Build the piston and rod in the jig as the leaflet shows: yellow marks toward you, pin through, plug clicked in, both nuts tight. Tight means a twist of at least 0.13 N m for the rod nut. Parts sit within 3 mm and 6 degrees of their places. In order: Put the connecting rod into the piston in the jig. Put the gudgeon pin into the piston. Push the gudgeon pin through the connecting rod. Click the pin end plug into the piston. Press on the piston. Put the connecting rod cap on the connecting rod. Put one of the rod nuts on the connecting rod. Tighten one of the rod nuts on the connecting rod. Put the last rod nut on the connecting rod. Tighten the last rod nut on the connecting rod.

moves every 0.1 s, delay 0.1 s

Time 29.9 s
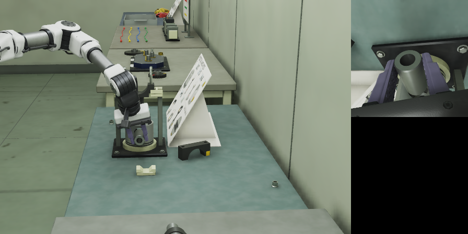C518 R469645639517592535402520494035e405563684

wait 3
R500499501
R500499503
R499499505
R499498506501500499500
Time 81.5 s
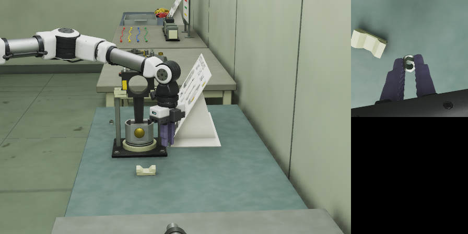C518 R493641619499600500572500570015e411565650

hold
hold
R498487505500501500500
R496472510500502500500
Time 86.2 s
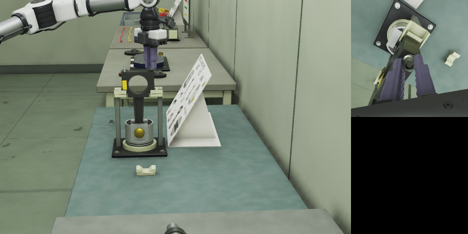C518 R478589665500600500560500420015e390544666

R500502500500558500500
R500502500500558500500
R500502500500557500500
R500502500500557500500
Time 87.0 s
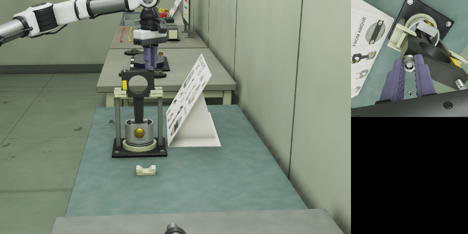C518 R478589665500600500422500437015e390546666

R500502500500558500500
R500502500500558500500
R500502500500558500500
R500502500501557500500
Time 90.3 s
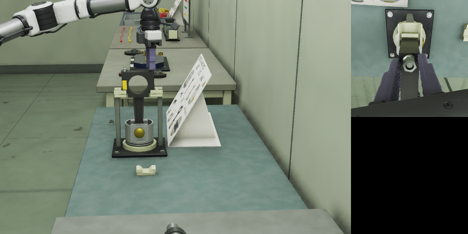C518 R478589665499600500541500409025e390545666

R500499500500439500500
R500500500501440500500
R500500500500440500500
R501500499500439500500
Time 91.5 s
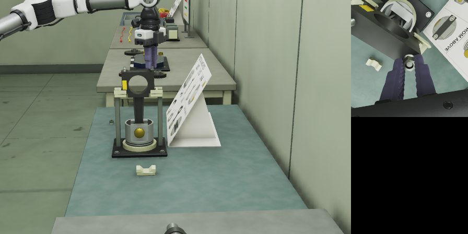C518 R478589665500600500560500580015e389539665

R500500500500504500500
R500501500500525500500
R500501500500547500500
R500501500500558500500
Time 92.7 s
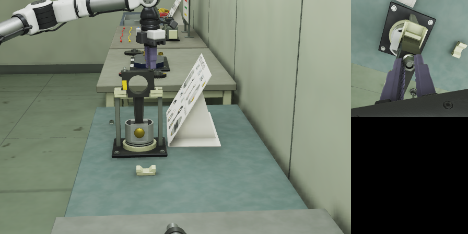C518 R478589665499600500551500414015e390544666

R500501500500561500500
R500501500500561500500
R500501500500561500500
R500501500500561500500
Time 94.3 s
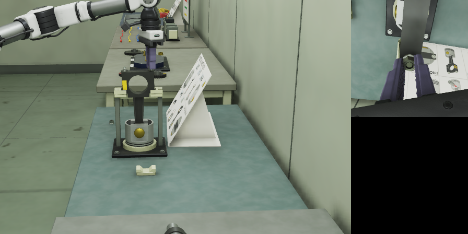C518 R479589665499600500461499592015e391549666

hold
R500500500500500500500
hold
hold
hold
R500500500500500500510
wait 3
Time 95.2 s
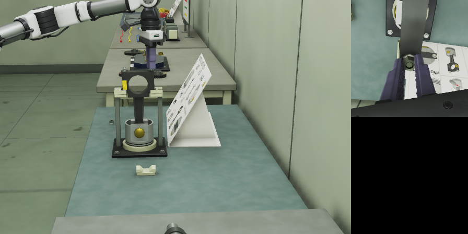C518 R479589665499600500461499592019e391549666

R500500500500491500500
R500500500500468500500
R500501500500449500500
R500501500500440500500
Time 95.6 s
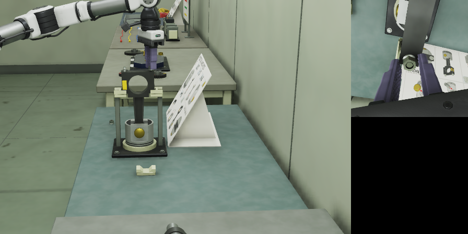C518 R479589665499600500437499577025e391548666

R500500500500439500500
R500499500500439500500
R500500500500439500500
R500500500500439500500
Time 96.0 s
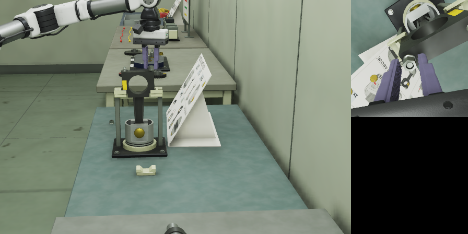C518 R479589665499600500401499512025e391547666

R500500500500439500500
R500500500500439499500
R500500499500439499500
R500500500500439500500
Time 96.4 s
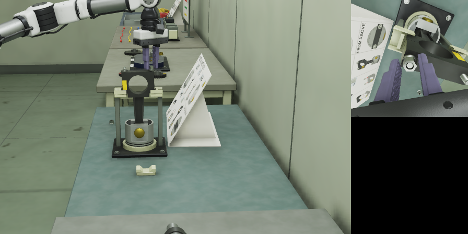C518 R479589665500600500435500424025e390545666

R500500500500439500500
R500500500500439500500
R500500500500439500500
R500500500500439500500
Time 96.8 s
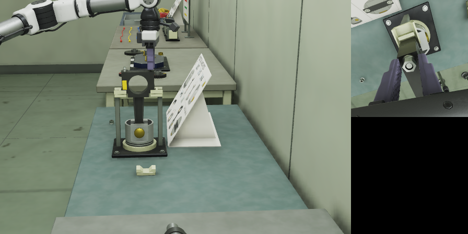C518 R478589665499600500516500401025e390543665

R500500500500439500500
R500499500500439500500e498499500
R500500500500439500500
R500500500500440500500
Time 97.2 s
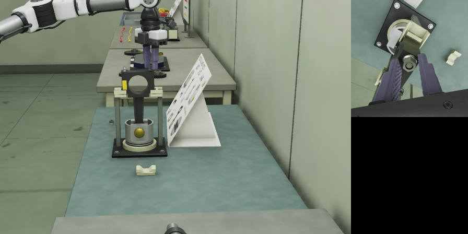C518 R479589665499600500580501440025e390542665

R500500500500440500500
R500500500500439500500
R500500500500439500500
R500500500500439500500
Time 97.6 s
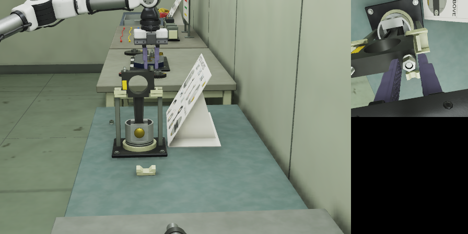C518 R478589665499600500597501522025e389540665

R500500500500448500475
R500500500500470500500
hold
hold
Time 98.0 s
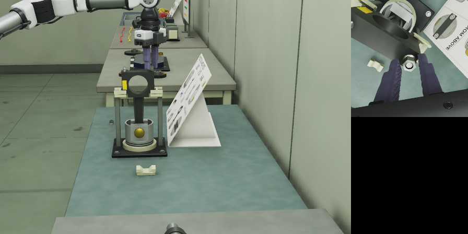C518 R478589665500600500560500580025e389538664

R500500500
hold
R500500500500509500500
R500500500500531500500
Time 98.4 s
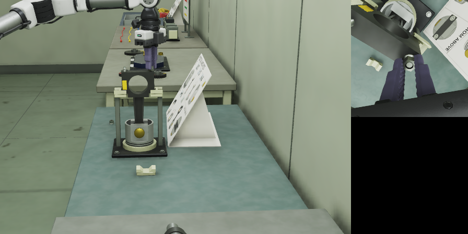C518 R478589665499600500561500579015e389538664

R500500500500551500500
R500500500500560500500
R500500500500561500500
R500500500500561500500
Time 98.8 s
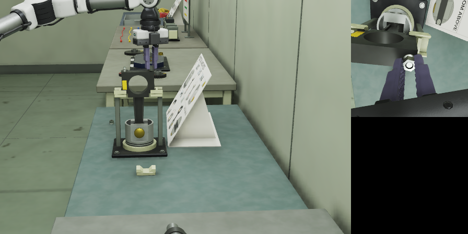C518 R478589665499600500595501531015e389539665

R500500500500561500500
R501500500500561500500
R501500500500561500500
R501500500500561500500
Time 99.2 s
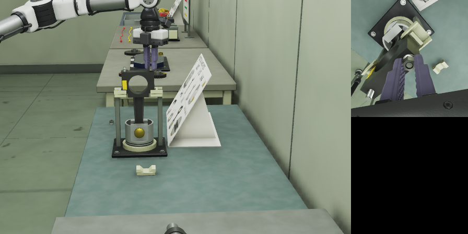C518 R478589665499600500585501447015e390542665

R501500500500561500500
R501500500500561500500
R501500500500561500500
R501500500500561500500
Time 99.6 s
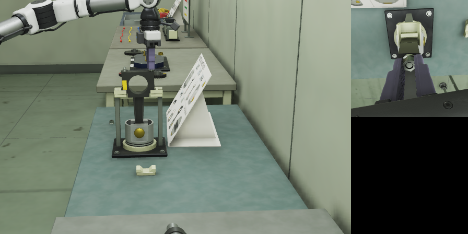C518 R478589665499600500514500401015e390544666

R501500500500561500500
R501500500500561500500
R501500499500561500500
R501500499500561500500
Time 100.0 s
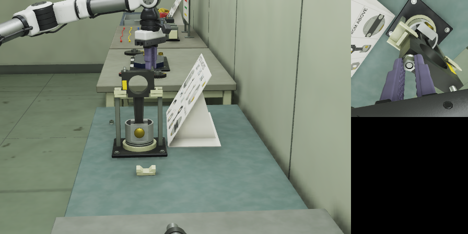C518 R478589665499600500433500426015e390545666

R501500499499561500500
R501500499499561500500
R500500499500561500500
R500500499500561500500
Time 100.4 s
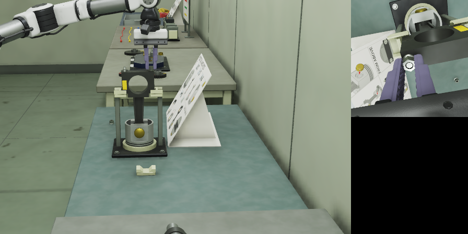C518 R478589665499600500400499503015e390547666

R500500499500561500500
R500500499500561500500
R500500499500552500500
R500500499500530500500
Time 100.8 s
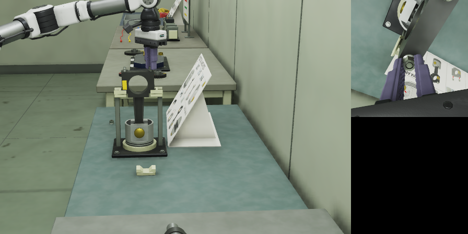C518 R479589665500600500446500584015e391548666

hold
hold
R500500500500500500510
hold
hold
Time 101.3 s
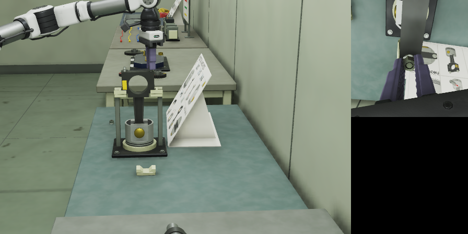C518 R479589665500600500461500592015e391548666

hold
hold
hold
R500500500500498500500
R500500500500480500500
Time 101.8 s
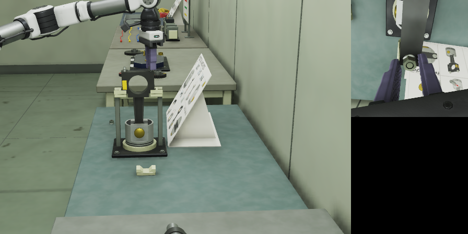C518 R479589665500600500461500592025e391548666

R500500500500457500500
R500500500500443500500
R500500500500440500500
R500500500500439500500e500501500
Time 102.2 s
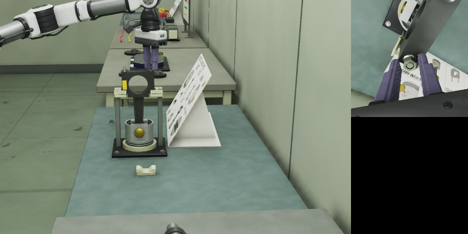C518 R479589665500600500421499562025e390547666

R500500500500439500500
R500500500499439500500
R500500500500439500500
R499500500500439500500
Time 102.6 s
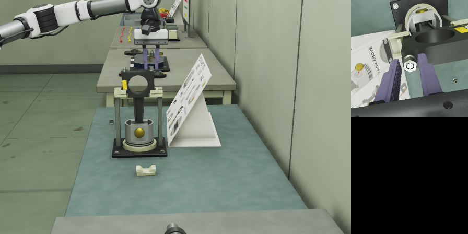C518 R479589665499600500402499480025e391547666

R500500500500439500500
R500500500500439500500
R500500500500439500500
R500500500500439500500
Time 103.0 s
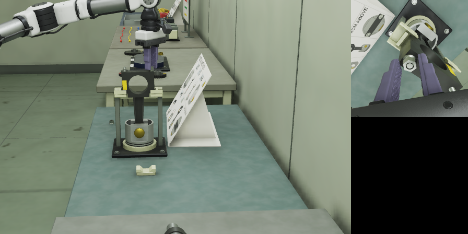C518 R479589665499600500453499412025e390546666

R500500500500439500500
R500500500500440500500
R500500500501440500500
R500500500501439500500
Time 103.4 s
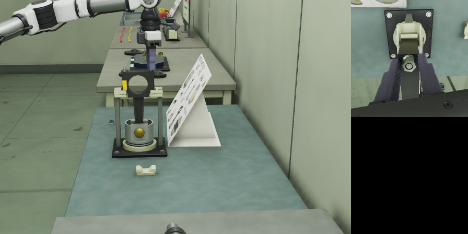C518 R479590665499600500537500407025e390544665

R500499499500439500500
R500500500500439499500
R500500501500439500500
R500500500500439500500
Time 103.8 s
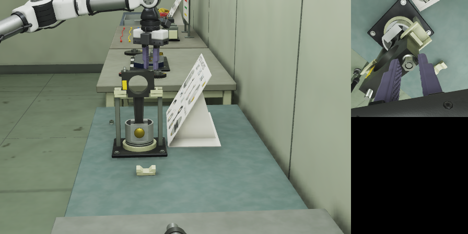C518 R478590665499600500595501468025e389541665

R500499500500439500500
R500500499500439500500
R500500500500441500475
R500500500500459500500
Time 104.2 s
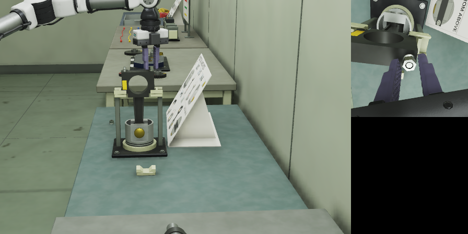C518 R478590665499600500579500561025e389538664

R500500500500482500500
R500500500500496500500
hold
hold
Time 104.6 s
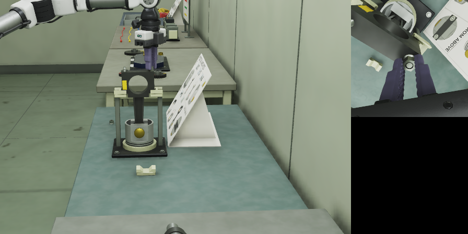C518 R478589665499600500560500580015e389537664

R500500500500502500500
R500500500500520500500e501506502
R500500500500542500500
R500500500500557500500
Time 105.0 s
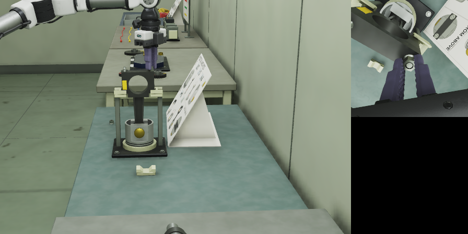C518 R478589665499600500568500573015e389538664

R500500500500560500500
R500500500500561500500
R500500500500561500500
R500500500500561500500
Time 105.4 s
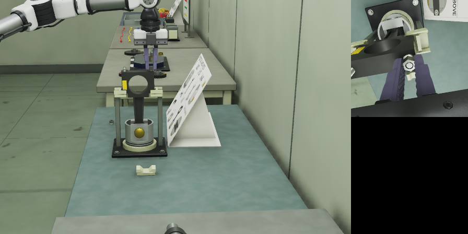C518 R478590665499600500600501499015e389541665

R501500500500561500500
R501500500500561500500
R501500500500561500500
R501500500500561500500
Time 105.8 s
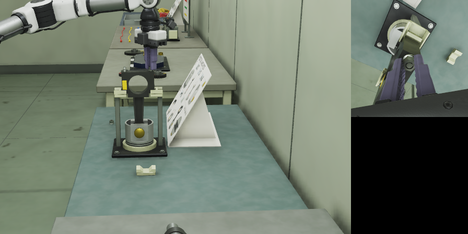C518 R478590665499600500555500416015e390543666

R501500500500561500500
R501500500500561500500
R501500500500561500500
R501500500500561500500
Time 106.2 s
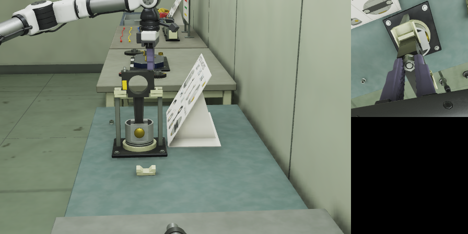C518 R478590665499600500482500402015e390545666

R501500500500561500500
R501500500500561500500
R501500499500561500500
R501500499500561500500
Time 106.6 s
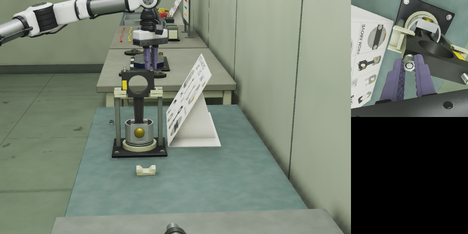C518 R478590665499600500408500461015e390547666

R500500499500561500500
R500500500500561500500
R500500500500561500500
R500500500500561500500
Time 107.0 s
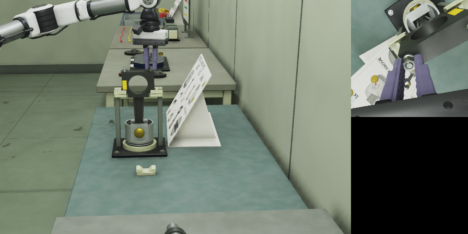C518 R479590665500600500406500535015e390547666

R500500499500560500500
R500500499500542500500
R500500500500518500500
hold
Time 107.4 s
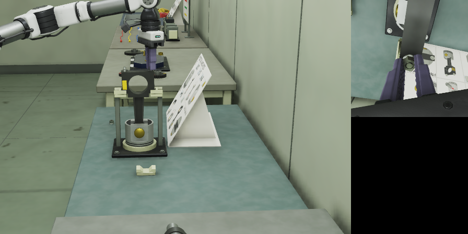C518 R479590665500600500458500591015e390548666

R500500500500500500500
R500500500500500500510
hold
hold
hold
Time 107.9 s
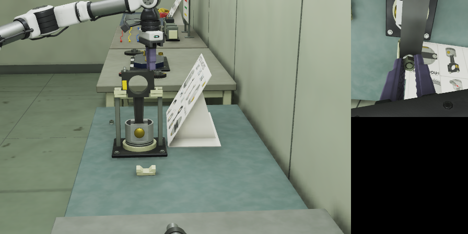C518 R479590665500600500461500592025e391548666

R500500500500498500500
R500500500500481500500
R500500500500458500500
R500500500500443500500e500501500
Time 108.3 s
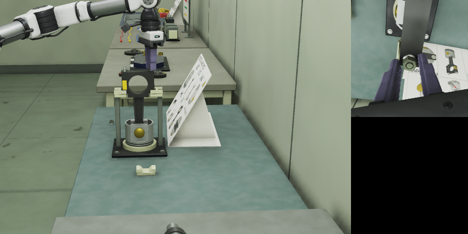C518 R479590665500600500452500588025e391548666

R500500500500439500500
R500500500500439500500
R500500500500439500500
R500500500500439500500
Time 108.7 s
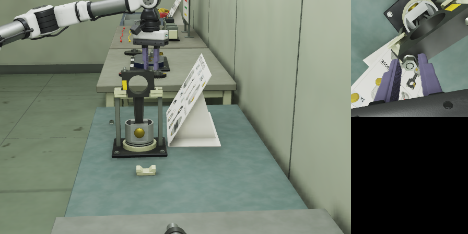C518 R479590665499600500403499523025e391548666

R500500500500439500500
R500500500500439500500
R500500500500439500500
R500500500500439499500
